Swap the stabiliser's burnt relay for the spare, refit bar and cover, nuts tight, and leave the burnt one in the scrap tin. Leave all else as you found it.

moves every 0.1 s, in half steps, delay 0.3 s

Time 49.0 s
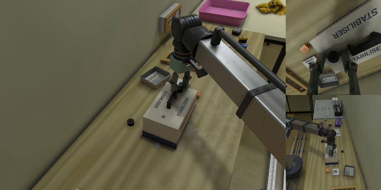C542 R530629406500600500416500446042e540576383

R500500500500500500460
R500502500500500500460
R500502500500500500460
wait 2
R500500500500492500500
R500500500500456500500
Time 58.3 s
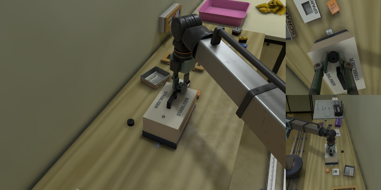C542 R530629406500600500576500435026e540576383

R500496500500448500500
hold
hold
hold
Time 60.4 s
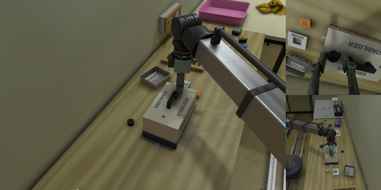C542 R530629406500600500475500403037e540575383

R500500500500640500500
R500500500500640500500
R500500500500640500500
R500500500500640500500
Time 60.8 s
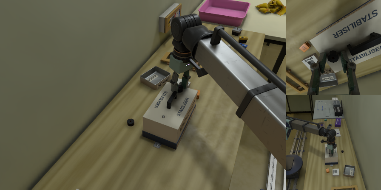C542 R530629406500600500412500452037e539575383

R500500500500640500500
R500500500500642500500
R500502500500642500500
R500502500500640500500
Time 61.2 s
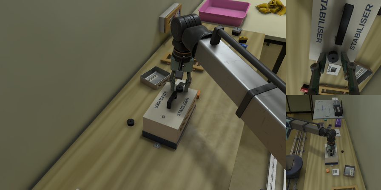C542 R530629406500600500405500531037e539575383

R500502500501640502500
R500500500501640502500
R502500499500640500500
R500500500500640500500
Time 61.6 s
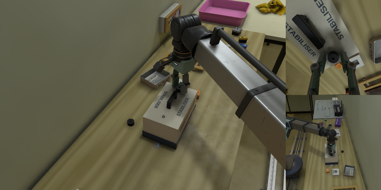C542 R530629406500600500458500591037e539576383

R500500500500640500500
R500500500500634500500
R500500500500596500500
R500500500500552500500
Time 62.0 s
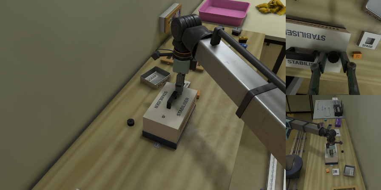C542 R530629406500600500537500593037e540576383

hold
R500500500500504500463
hold
hold
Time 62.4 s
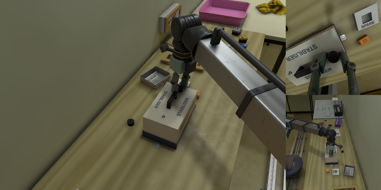C542 R530629406500600500579500562037e540576383

hold
hold
hold
R500500500500492500500
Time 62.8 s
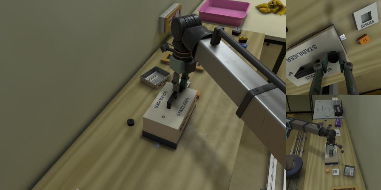C542 R530629406500600500579500561026e540576383

R500500500500454500500
R500500500500410500500
R500500500500376500500
R500500500500364500500
R500500500500360500500
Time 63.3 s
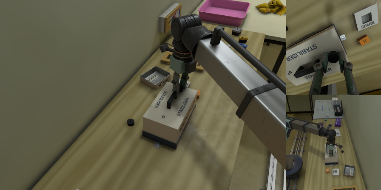C542 R530629406500600500575500566026e539576383

R500500500500360500500
R500498500500358500500
R500498500500358500500
R500498500500358500500
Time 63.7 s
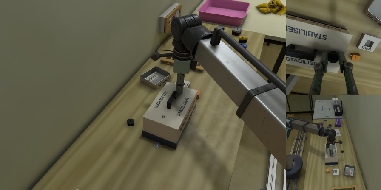C542 R530629406500600500510500599026e540576383

R500498500500358500500
R500498500500358500500
R500498500500360500500
R500498500500360500500
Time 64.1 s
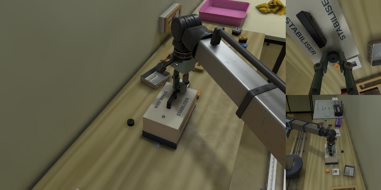C542 R530629406500600500434500575026e540576383

R500498500500360500500
R500498500500358500500
R500498500500358500500
R500498500500358500500
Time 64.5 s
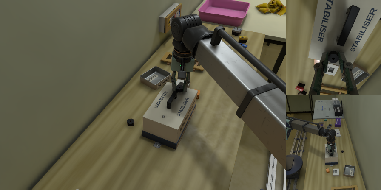C542 R530629406500600500400500503026e540576383

R500496500500358500500
R500496500500358500500
R500496500500358500500
R500496500500358500500
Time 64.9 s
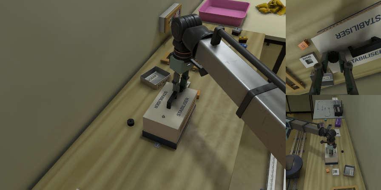C542 R530629406500600500430500429026e540576383

R500496500500360500500
R500496500500360500500
R500496500500360500500
R500496500500358500500
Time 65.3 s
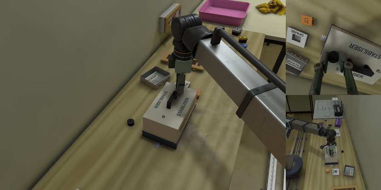C542 R530629406500600500505500400026e540575383

R500496500500358500500
R500496500500358500500
R500496500500366500500
R500496500500404500500
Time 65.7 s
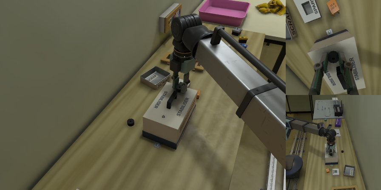C542 R530629406500600500576500435026e540575383

R500496500500448500500
hold
hold
hold
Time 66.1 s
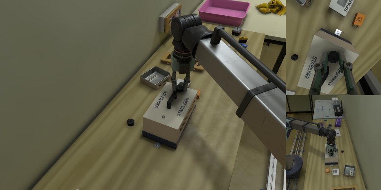C542 R530629406500600500600500506026e540575383

hold
R500496500500504500511
R500496500500514500500
R500496500500552500500
R500496500500592500500
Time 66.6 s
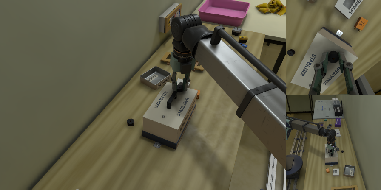C542 R530629406500600500599500514026e540575383

R500500500500624500500
R500502500500636500500
R500500500500640500500
R500500500500640500500
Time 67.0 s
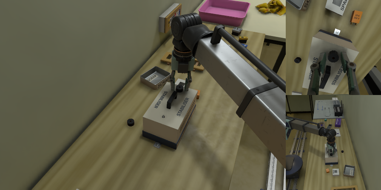C542 R530628406500600500598500481037e540575383

R500500500500640500500
R500500500500640500500
R500502500500640500500
R500502500500642500500
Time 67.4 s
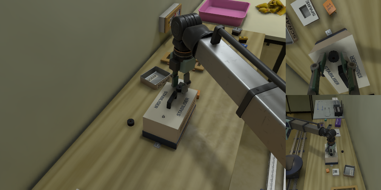C542 R530628406500600500554500416037e540575383

R500500500500642500500
R500500500500640500500
R500500500500640500500
R500500500500640500500
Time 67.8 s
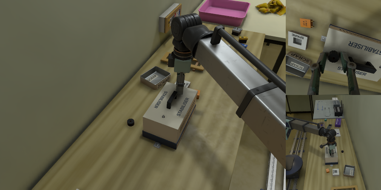C542 R530629406500600500475500403037e540575383

R500500500500640500500
R500500500500640500500
R500500500500640500500
R500500500500642500500
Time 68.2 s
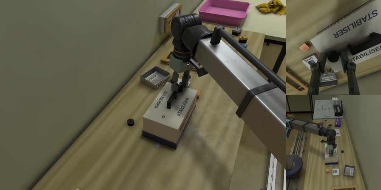C542 R530629406500600500412500452037e539575383

R500502500500642500500
R500502500500640500500
R500502500500640500500
R500500500500640500500
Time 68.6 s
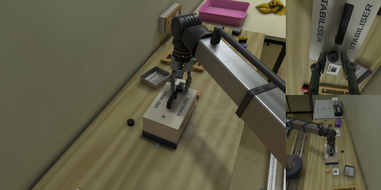C542 R530629406500600500405500532037e539575383

R500500500500640500500
R500500500500640500500
R500500500500640500500
R500500500500642500500
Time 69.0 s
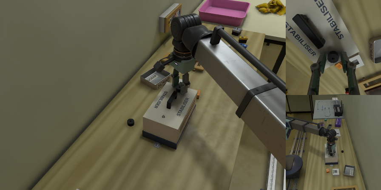C542 R530629406500600500458500591037e539575383

R500500500502642499500
R500500500502634499500
R500500500500594500500
R500500500500550500500
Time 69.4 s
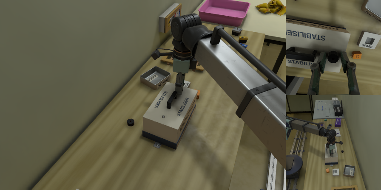C542 R530629406500600500538500593037e539575383

hold
R500500500500504500463
hold
hold
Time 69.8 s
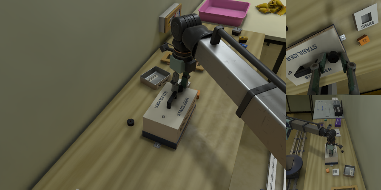C542 R530629406500600500579500562037e539575383

hold
hold
hold
R500500500500492500500
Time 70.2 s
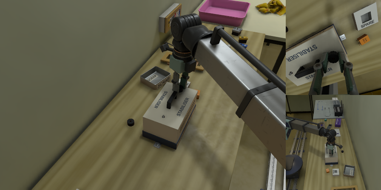C542 R530629406500600500579500561026e539575383

R500500500500454500500
R500500500500410500500
R500500500500378500500
R500500500500364500500
R500500500500360500500
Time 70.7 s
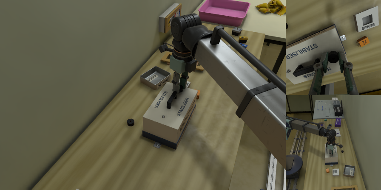C542 R530629406500600500570500571026e539575383

R500500500500358500500
R500500500500358500500
R500498500500358500500
R500498500500360500500
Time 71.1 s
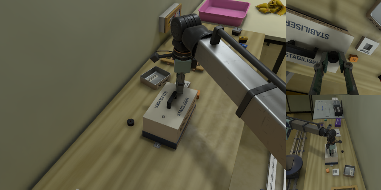C542 R530629406500600500500500600026e539575383

R500498500500360500500
R501498502500360500500
R501498502500358500500
R501498502500358500500
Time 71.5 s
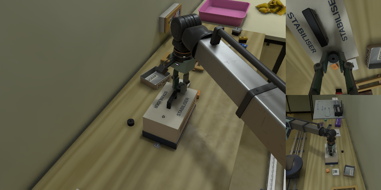C542 R530629405500600500427500568026e539575383

R500498500500358500500
R500498500500358500500
R498498501500358500500
R498498501500358500500
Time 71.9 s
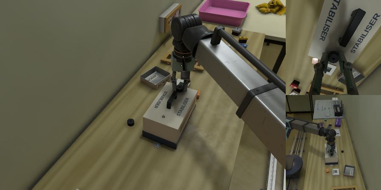C542 R530629405500600500400500492026e540575382

R498498501500358500500
R498496501500360500500
R498496501500360500500
R498496501500358500500
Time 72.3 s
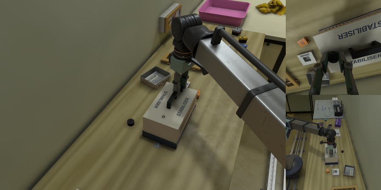C542 R530629405500600500438500422026e540575383

R498496501500358500500
R498496501500358500500
R498496501500358500500
R500496500500358500500
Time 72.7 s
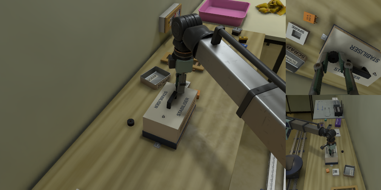C542 R530629406500600500515500401026e540575383

R499496498500358500500
R499496498500360500500
R499496498500366500500
R499496498500404500500
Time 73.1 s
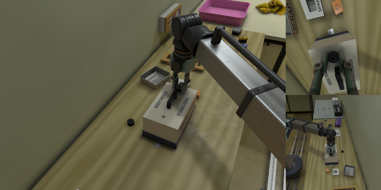C542 R530629406500600500583500444026e540575383

hold
hold
hold
hold
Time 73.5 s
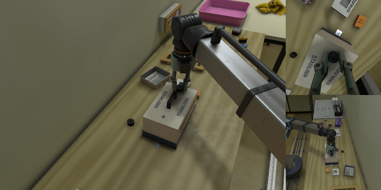C542 R530629406500600500600500510026e540575383

R500496500500502500511
R500496500500512500500
R500496500500550500500
R500500500500594500500
R500502500500624500500
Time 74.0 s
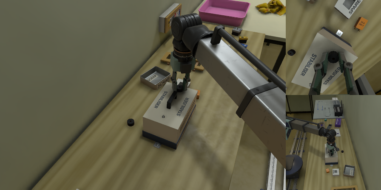C542 R530629406500600500599500513027e540575383

R500500500500636500500
R500500500500640500500
R500500500499642498500
R500500500499642498500
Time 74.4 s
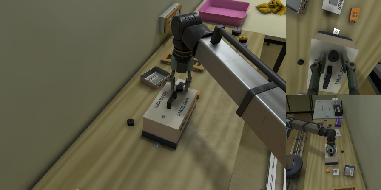C542 R530628406500600500596500471037e540575383

R500502500500640500500
R500502500500640500500
R502500499500640500500
R500500500500640500500
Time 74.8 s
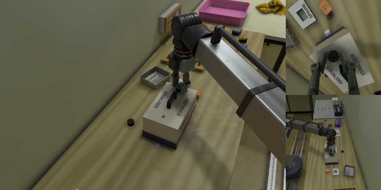C542 R530628406500600500544500410037e539575383

R500500500500640500500
R500500500500640500500
R500500500500640500500
R500500500500642500500
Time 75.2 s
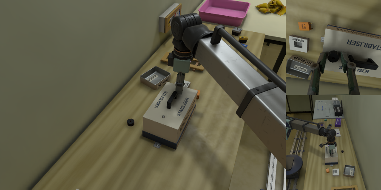C542 R530628406500600500465500406037e540575383

R500500500500642500500
R500502500500640500500
R500502500500640500500
R500502500500640500500
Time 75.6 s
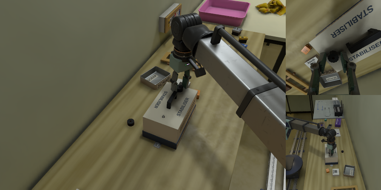C542 R530628406500600500408500461037e540575383

R500500500500640500500
R500500500500640500500
R500500500500640500500
R500500500500642500500
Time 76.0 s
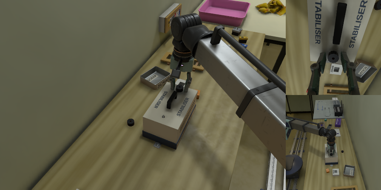C542 R530629406500600500409500541037e539575383

R500500500500642500500
R500500500500640500500
R500500500500640500500
R500500500500640500500
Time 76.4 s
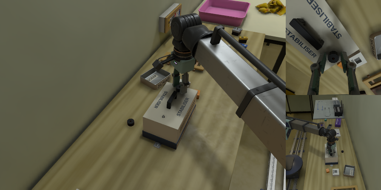C542 R530629406500600500467500595037e539575383

R500500500500634500500
R500500500500596500500
hold
hold
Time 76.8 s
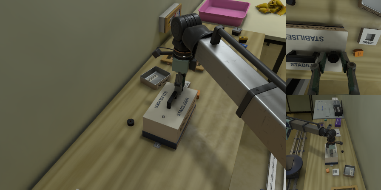C542 R530629406500600500547500588037e539575383

R500500500500504500463
hold
hold
hold
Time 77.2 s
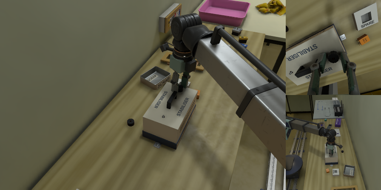C542 R530629406500600500579500561037e540575383

hold
hold
R500500500500492500500
R500500500500454500500
